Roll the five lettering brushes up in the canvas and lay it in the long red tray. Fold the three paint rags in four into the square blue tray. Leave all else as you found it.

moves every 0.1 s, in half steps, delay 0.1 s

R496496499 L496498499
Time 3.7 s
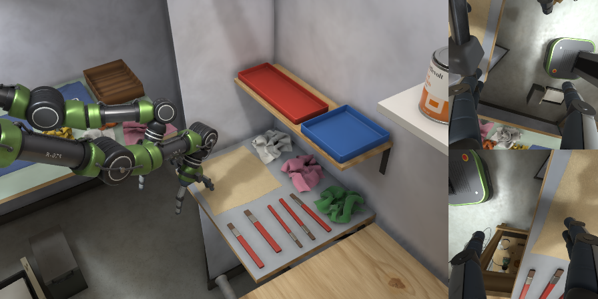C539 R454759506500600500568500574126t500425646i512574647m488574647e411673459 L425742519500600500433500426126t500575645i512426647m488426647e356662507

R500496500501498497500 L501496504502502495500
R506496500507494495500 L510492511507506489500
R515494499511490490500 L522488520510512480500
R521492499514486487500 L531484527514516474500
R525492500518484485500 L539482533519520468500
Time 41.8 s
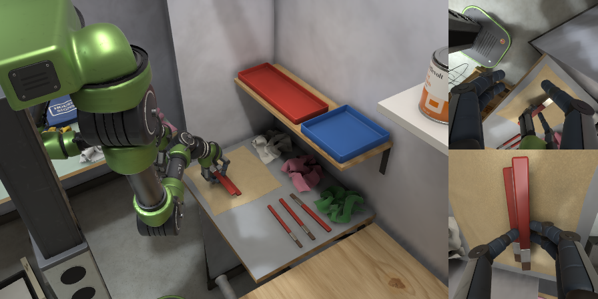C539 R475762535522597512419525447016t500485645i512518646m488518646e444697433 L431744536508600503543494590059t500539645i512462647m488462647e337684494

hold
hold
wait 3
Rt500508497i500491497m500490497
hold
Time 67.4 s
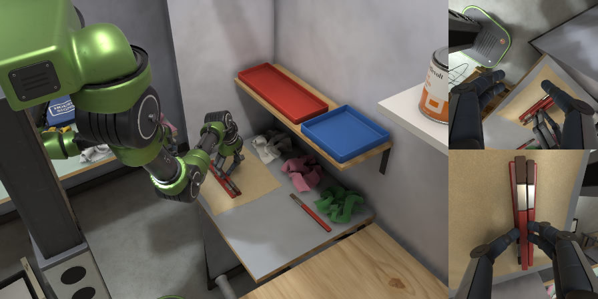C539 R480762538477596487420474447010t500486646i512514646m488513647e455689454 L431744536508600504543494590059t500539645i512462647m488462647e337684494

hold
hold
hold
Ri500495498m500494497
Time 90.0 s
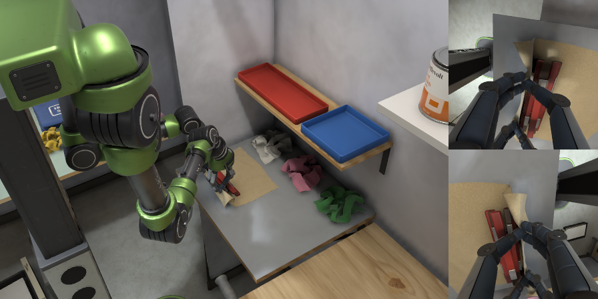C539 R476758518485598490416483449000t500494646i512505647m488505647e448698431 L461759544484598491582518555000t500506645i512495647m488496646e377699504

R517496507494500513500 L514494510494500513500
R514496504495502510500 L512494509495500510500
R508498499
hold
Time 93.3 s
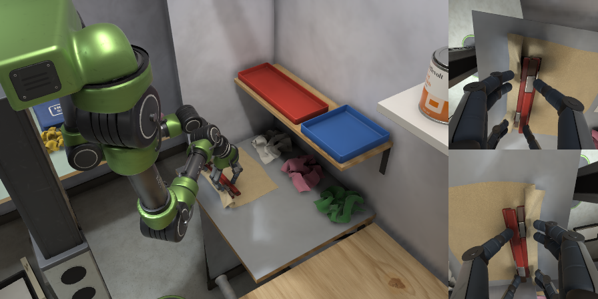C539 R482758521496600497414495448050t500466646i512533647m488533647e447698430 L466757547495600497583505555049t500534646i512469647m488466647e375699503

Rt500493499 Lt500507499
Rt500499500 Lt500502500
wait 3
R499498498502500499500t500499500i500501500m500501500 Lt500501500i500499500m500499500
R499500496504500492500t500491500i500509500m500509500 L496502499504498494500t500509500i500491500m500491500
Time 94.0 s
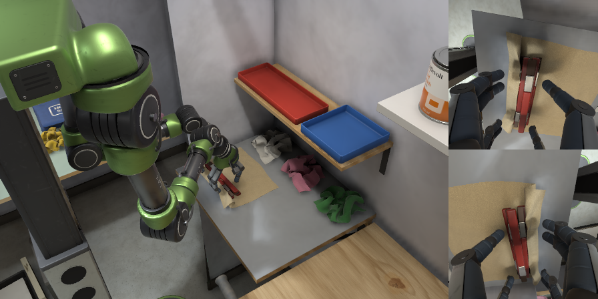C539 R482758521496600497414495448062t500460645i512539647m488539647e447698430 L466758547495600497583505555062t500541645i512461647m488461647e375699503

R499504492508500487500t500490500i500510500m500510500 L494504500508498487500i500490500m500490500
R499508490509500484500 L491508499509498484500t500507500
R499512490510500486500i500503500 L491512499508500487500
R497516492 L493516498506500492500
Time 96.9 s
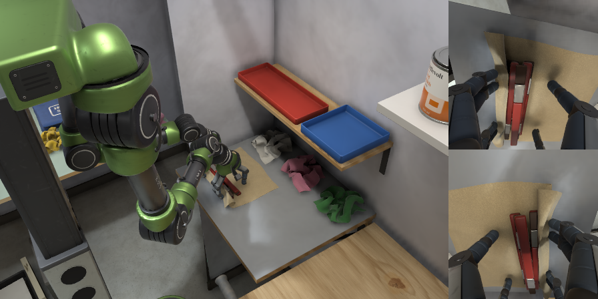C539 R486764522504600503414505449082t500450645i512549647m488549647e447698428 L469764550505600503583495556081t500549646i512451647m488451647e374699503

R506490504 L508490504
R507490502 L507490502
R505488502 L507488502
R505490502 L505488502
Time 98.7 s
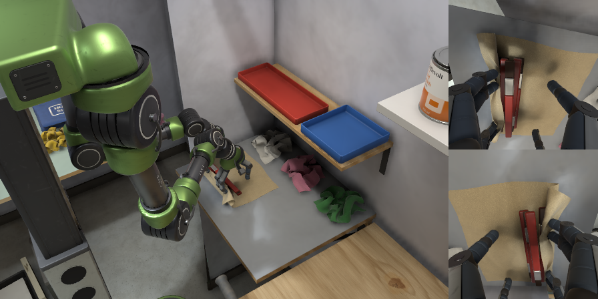C539 R489760524504600503414505449082t500450645i512549647m488549647e448698431 L473760553505600503583494556081t500549646i512451647m488451647e378699504

R508490504 L508490504
R508490504 L508490504
R508490504 L510492503500500500500
R510492503 L510492503
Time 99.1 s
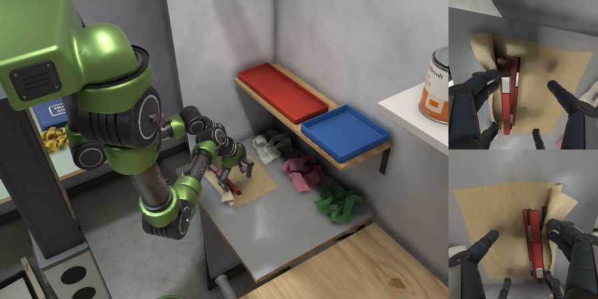C539 R491758525504600503414505448082t500450645i512549647m488549647e448698432 L474758554505600503583495555081t500549646i512451647m488451647e379699505

R510492505 L510494503
R510494505 L510494503
R510494505 L510496505
R510496505 L510496505
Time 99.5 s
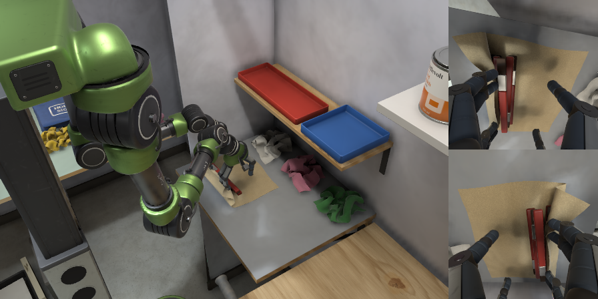C539 R493757526504600503414505448082t500450645i512549647m488549647e449697433 L476757554504600503583495555081t500549646i512451647m488451647e381699506

R510496503 L510496505
R508498504 L510496505
R508498504 L508498504
R508498504 L508498504
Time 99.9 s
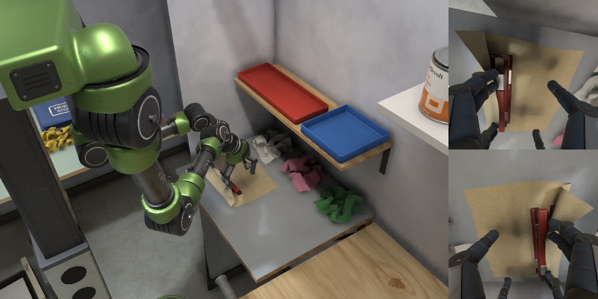C539 R494757527504600503414505448082t500450645i512549647m488549647e450697435 L478757555504600503583495555081t500549646i512451647m488451647e383699507

hold
R503498501
hold
hold
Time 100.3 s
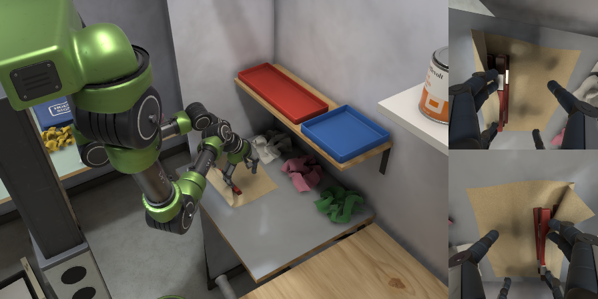C539 R495757528504600503414505448082t500450645i512549647m488549647e450697435 L478757556504600503583495555081t500549646i512451647m488451647e383700507

L499498498
hold
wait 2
R502500499 L502498499
R504500501 L504498501
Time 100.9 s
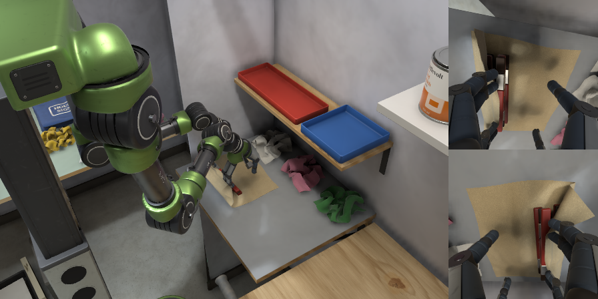C539 R495757528504600503414505448082t500450645i512549647m488549647e450697435 L479757556504600503583495555081t500549646i512451647m488451647e383700507

R507500502 L507500502
R510500503 L508500504
R510500503 L508500504
R510500505 L508500506
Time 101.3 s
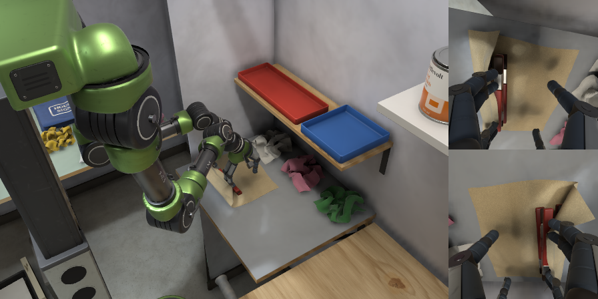C539 R497757528504600503414505448082t500450645i512549647m488549647e451696436 L480757557504600503583495555081t500549646i512451647m488451647e385700508

R510502505 L510500505
R510502505 L510502505
R510502505 L510504505
R510504505m500499500 L508504504m500501500
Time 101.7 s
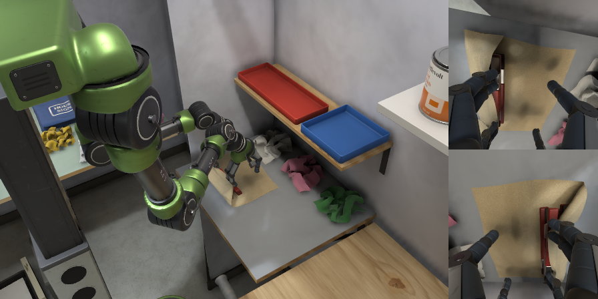C539 R498757529504600503414505448082t500450645i512549647m488550647e452696438 L481757558504600503583495555082t500549646i512451647m488450647e387700509

R510506505 L508506504
R510510503 L508510504
R508508504 L508514504i500502501
R507508502 L505516502
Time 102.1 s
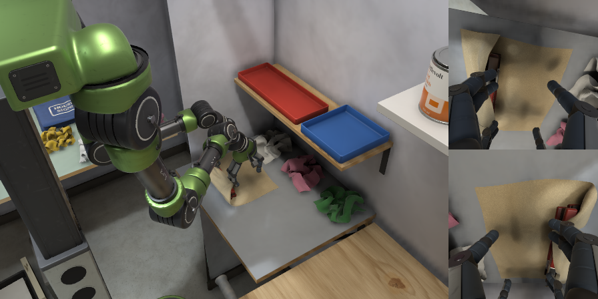C539 R500759530504600503414505448082t500450645i512549647m488550646e452695439 L483757559504600503583496556082t500549646i512449646m488451647e389699510

R505506502 L503514501
L500508500
R500500500
hold
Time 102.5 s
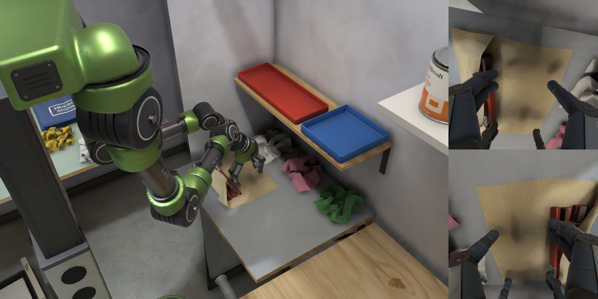C539 R501760531504600503414505448082t500450645i512549647m488549647e453695440 L484760559504600503583495555081t500550646i512452647m488451647e389700510

L499498498
hold
hold
R502500499t500509500i500492500m500491500 L503498501498500501500t500492500i500508500m500508500
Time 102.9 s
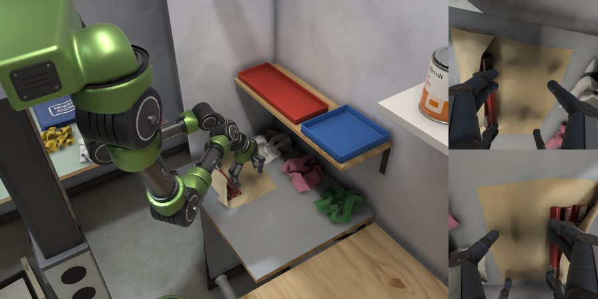C539 R501760531504600503414505448082t500450645i512549647m488549647e453695440 L484760559504600503583495555081t500550646i512452647m488451647e389700510

R504498501498502501500t500502500i500499500m500498500 L504498501499500503500t500498500i500501500m500502500
R510498503497502503500t500508500i500495500m500494500 L510498503498500505500t500493500i500505500m500506500
R510498505498502505500i500495500m500495500 L512500504498500505500i500504500m500505500
R510504505498500507500i500495500 L512502504496500506500t500495500
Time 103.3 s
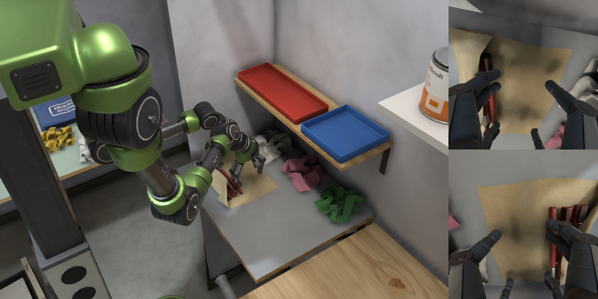C539 R502760531504600502414504449071t500456645i512544647m488544647e454694442 L485760560503600502583497556071t500544646i512456647m488456647e391699511

R510508503498500507500t500504500i500495500m500495500 L512504504496500506500t500496500i500505500m500505500
R507510502498500505500t500503500i500498500m500498500 L507510502t500498500i500501500m500501500
R504512501497500503500t500510499i500493499m500493499 L504512501498500505500t500492499i500506499m500506499
R500514500497500503500t500503500i500498500m500498500 L502514499t500499500i500502500m500502500
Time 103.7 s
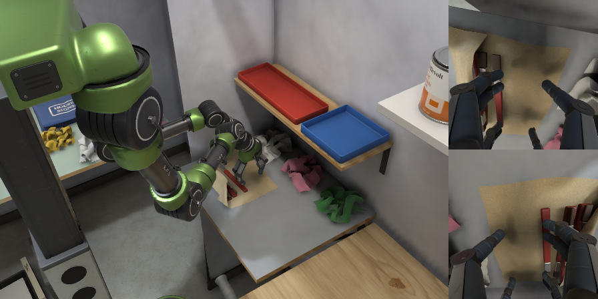C539 R504761532500600500414500449061t500461645i512539647m488539647e455694444 L487761561500600500583500556062t500539646i512460647m488461647e395699512

R500512500t500498500 L502514499t500494499i500505499m500505499
R499512498499500503500 L501514497499500503500t500502500i500499500m500499500
R499512498m500501500 L499512498i500499500
R499510498499500503500t500499500 L499510498499500503500
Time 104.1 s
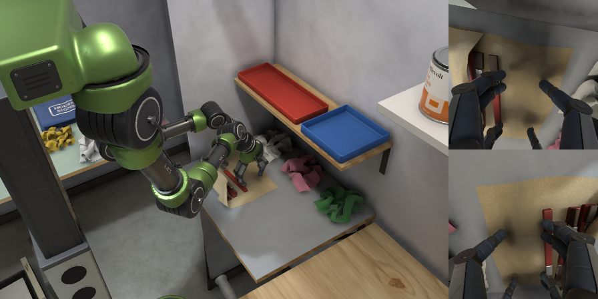C539 R504763533498600499414498449058t500462645i512538647m488537646e456693445 L487764561498600499583503556056t500537645i512463646m488464646e396699513

R499510498 L500508500
hold
hold
hold
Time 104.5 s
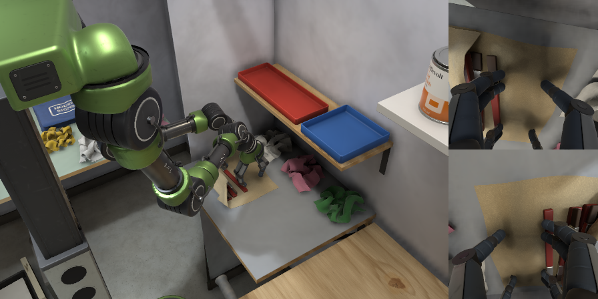C539 R504764533497600498414497449059t500462645i512538646m488537646e457692446 L487765561497600498583503556058t500538645i512463647m488463646e397699514

hold
Ri500499501m500501500
R498506494
R499502496 L499500498
Rm500502501
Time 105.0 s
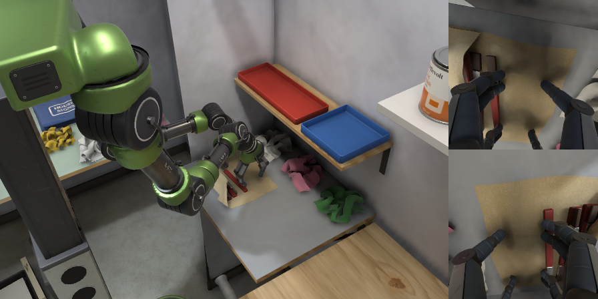C539 R504764533497600498414496449059t500462645i512538646m488537646e457692447 L487765561497600498583503556058t500538645i512463647m488463646e397699514

R499500496
Ri500499501 L499500498
Rm500501500
hold
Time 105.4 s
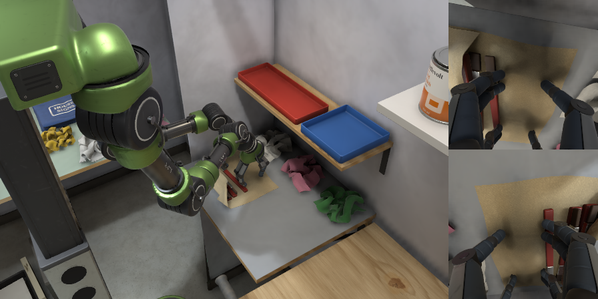C539 R504764533497600498414497449059t500462645i512538647m488537647e457693446 L487765561497600498583503556058t500538645i512463647m488463646e397699514

hold
R497502497
Rt500504500i500495500m500496500
R499500496i500496500
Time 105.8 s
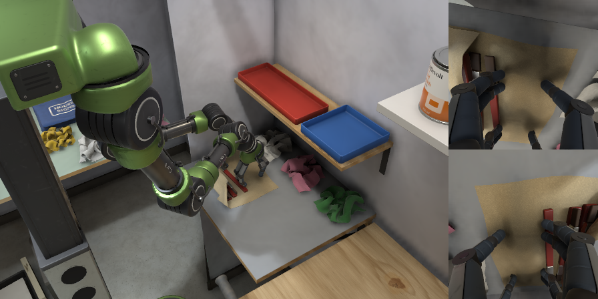C539 R504763533497600498414497449058t500462645i512537647m488537647e457693446 L487765561497600498583503556058t500538645i512463647m488463646e397699514

R499496498t500511499i500492499m500492499
R504494499t500517496i500487497m500487497
R507492502t500499500i500499500m500501500
R510496503i500504501m500504501
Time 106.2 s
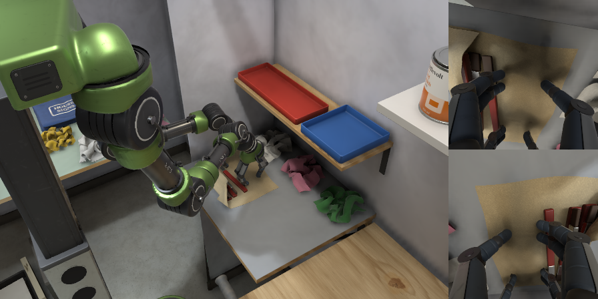C539 R504763533498600498414497449035t500475643i512527645m488527645e457693446 L487765561497600498583503556058t500538645i512463647m488463646e397699514

R508500506500498500500t500491502
R508504504 L499500496501498502500
R505508502
R502512499501500502500 L499500498
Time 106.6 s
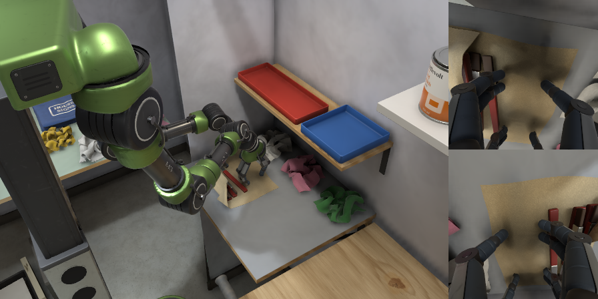C539 R506764534497600498414497448050t500466645i512533647m488533647e458692448 L487765561497600498583504556058t500538645i512463647m488463646e397699514

R500512500
R499510498 Lt500501500
R499508498
hold
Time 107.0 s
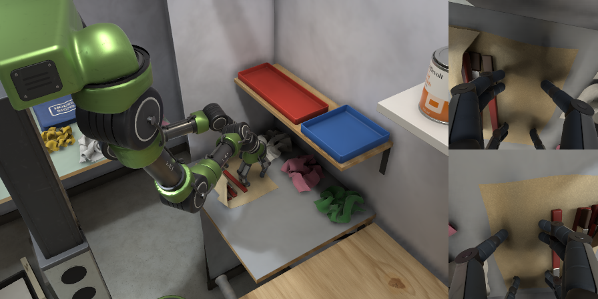C539 R506765534497600498414496449050t500466645i512533647m488533647e458691448 L487765561496600498583504556058t500538645i512463647m488463646e397699514

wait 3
L499500498
L499502498
Rt500499501 Lt500500501
R499500498
Rt500498501 Lt500501501
R499500498
hold
hold
Rt500494500i500505500m500505500 L497502497t500507500i500495500m500495500
R496500495t500484499i500513500m500513500 L494502496t500517499i500487500m500487500
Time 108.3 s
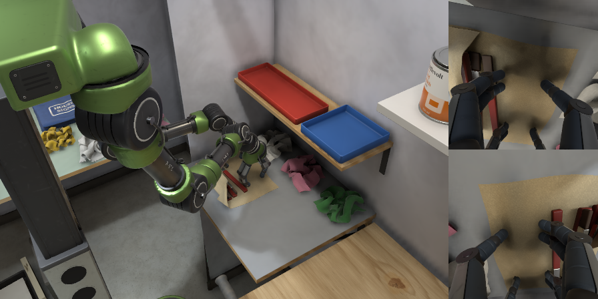C539 R506765534497600499414497449050t500466646i512533647m488533647e458691448 L487765561497600499583503556058t500538646i512462647m488463646e397699514

R494500494t500473498i500521500m500521500 L492502494t500524499i500484500m500484501
R492500494t500470497i500519500m500519500 L492500494t500522498
R492498494t500476497 L492500494t500516498m500493500
R490498495t500495500 L492498494
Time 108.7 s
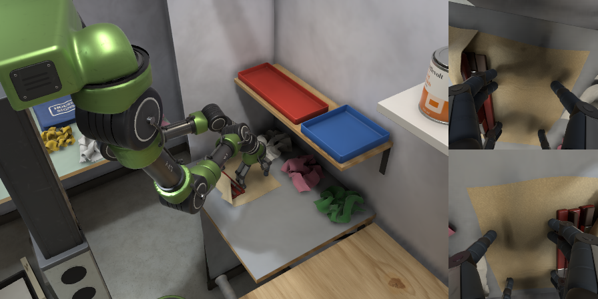C539 R505766533497600498414496449104t500434644i512554647m488554647e458692447 L486766560496600498583504556099t500563644i512447647m488447647e396699513

R489498493t500507502 L492498494t500498500
R489500493t500510502 L491500493t500491502
R491500493t500507501m500501500 L491502493t500490502
R491502493 L491502493
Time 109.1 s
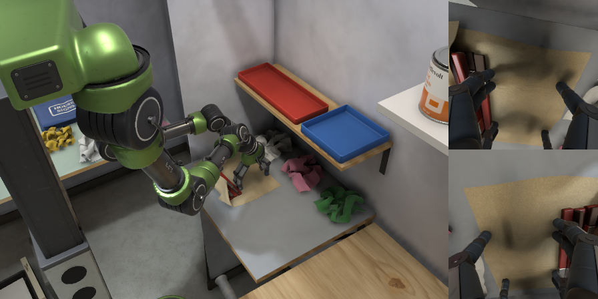C539 R504766533497600498414496449099t500440645i512556647m488556647e457692446 L485765560497600498583504556096t500559645i512446647m488446647e395699513

R491502493t500503501 L491504493t500496500
R491502493 L491502493t500496500
R491502493 L491502493
R491502493
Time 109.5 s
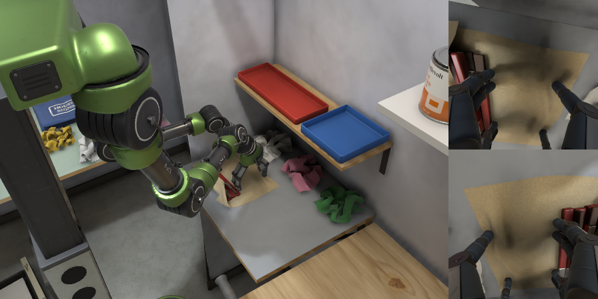C539 R503766532497600499414497449098t500441646i512556647m488556647e456693445 L484766559497600499583503556093t500556645i512446647m488446647e394699512

R491502493t500503500 Lt500497501
R491500493
R491500493
hold
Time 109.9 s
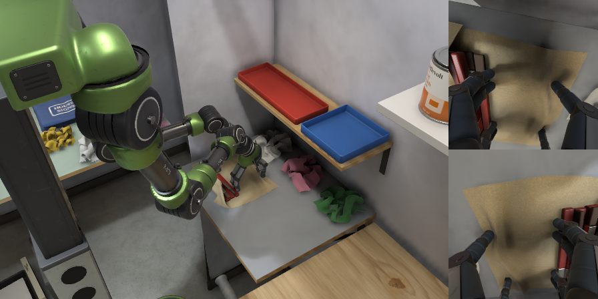C539 R502766531497600499414497449097t500443645i512556647m488556647e455694444 L484765559497600499583503556093t500556645i512446647m488446647e393699512

Lt500497500
R497502497
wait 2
R499492498498500501500 L497492499498502501500
R502484499 L500484500t500499501
